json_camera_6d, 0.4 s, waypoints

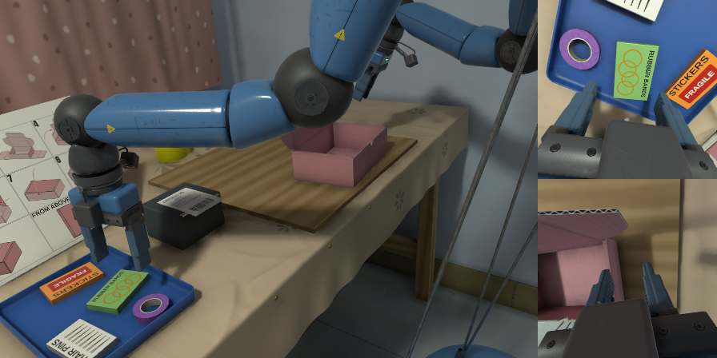R 247 -229 1130, -30 81 50, 49 -31 81, 40. L -237 124 672, 9 91 40, -92 -8 38, 76. Base. Camera 434, -11 -91 -41
{"right": {"position": [0.247, -0.229, 1.130], "rotation": [-0.815, -0.492, 0.307, 0.495, -0.314, 0.810], "gripper": 0.040}, "left": {"position": [-0.237, 0.124, 0.672], "rotation": [-0.380, 0.399, -0.835, -0.921, -0.078, 0.381], "gripper": 0.076}, "base": [0.000, 0.000, 0.000]}

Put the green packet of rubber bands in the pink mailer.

{"right": {"position": [0.245, -0.229, 1.129], "rotation": [-0.816, -0.491, 0.307, 0.495, -0.316, 0.810], "gripper": 0.040}, "left": {"position": [-0.243, 0.173, 0.684], "rotation": [-0.310, 0.420, -0.853, -0.944, -0.031, 0.328], "gripper": 0.076}, "base": [0.000, 0.000, 0.001]}
